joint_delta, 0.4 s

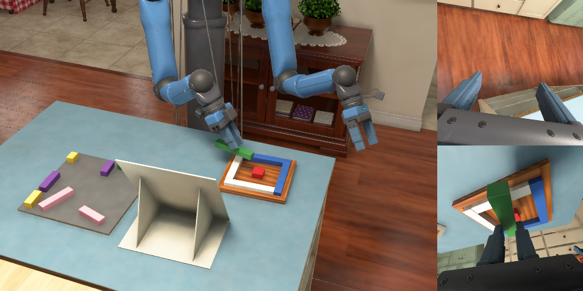R joints -17 11 116 18 -95 -25, 531 -7 105, 39 44 -81, -75 66 0, 22. L joints 20 14 110 0 -84 -154, 599 402 106, 60 22 -77, 62 -74 27, 94. Torso joints 612. Base. Camera 1862 -331 1031, -81 16 -56, 18 98 2

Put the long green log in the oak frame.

R426562372532543432495 L500500501500500500500 B500500500
